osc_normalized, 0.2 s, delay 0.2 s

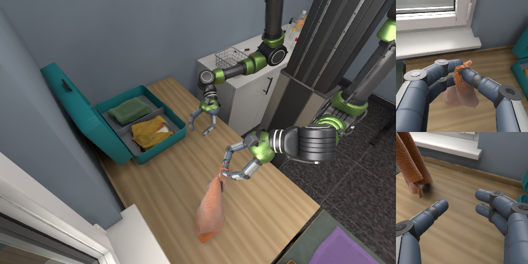R 435 -132 264, 82 37 -45, 45 -89 9, 38, tips 0 -28 145, 12 27 146, -12 27 146. L 556 143 437, 75 -23 -63, -27 -96 3, 0, tips 0 6 141, 12 -7 144, -12 -8 144. Base. Camera 805 310 942, -41 -49 -77, -79 61 3

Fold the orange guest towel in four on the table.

[-0.006, 0.077, -0.074, 0.109, -0.084, 0.143, 0.42, 0.000, 0.000, 0.000, 0.000, -0.006, -0.005, 0.000, -0.007, -0.005, -0.026, -0.096, 0.142, -0.062, -0.138, -0.045, 1.00, 0.000, 0.000, 0.000, 0.000, 0.000, 0.000, 0.000, 0.000, 0.000, 0.000, 0.000, 0.000]
